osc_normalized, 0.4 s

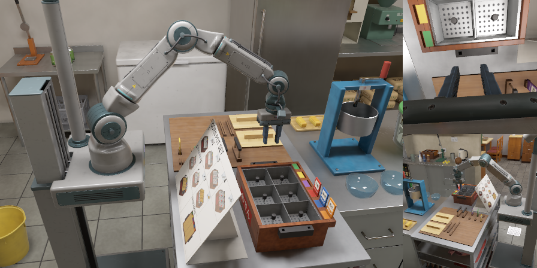R 642 -22 203, 0 -5 -100, -100 2 0, 34. Base. Camera 228 -1004 859, 13 84 -52, 99 -15 1

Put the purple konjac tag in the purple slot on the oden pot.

[-0.349, 0.476, 0.004, -0.047, 0.002, -0.001, 0.38, 0.000, 0.000, 0.000]
